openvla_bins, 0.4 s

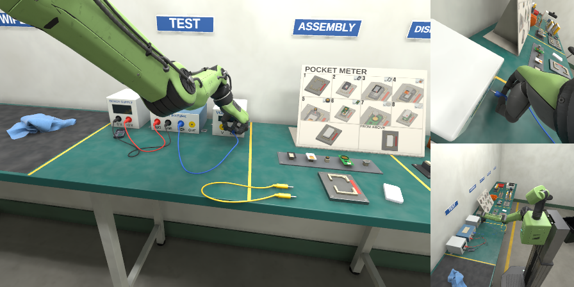R 65 -35 845, -17 78 60, 98 21 -1, 0, tips 19 37 106, 19 56 108, 7 45 63, -10 43 56. Base. Camera 367, 3 -90 -44

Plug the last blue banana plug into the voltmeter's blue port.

128 126 132 130 127 130 0 128 128 128 128 128 128 128 128 128 128 128 128 128 128 128
